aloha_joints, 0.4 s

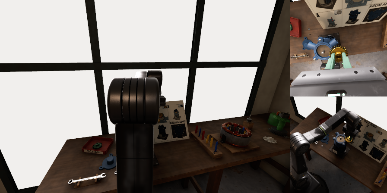R joints 7 21 62 0 97 -10, 521 -119 1034, 0 0 -100, 7 -100 1, 22. Torso joints 264. Base. Camera -76 -10 1350, 95 -9 -30, -10 -100 0
[0.113, 0.364, 1.086, -0.005, 1.686, -0.180, 0.20, 0.264, 0.000, 0.000, 0.000]

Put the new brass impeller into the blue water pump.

[-0.031, 0.307, 1.210, 0.001, 1.618, -0.093, 0.00, 0.264, 0.000, 0.000, 0.000]
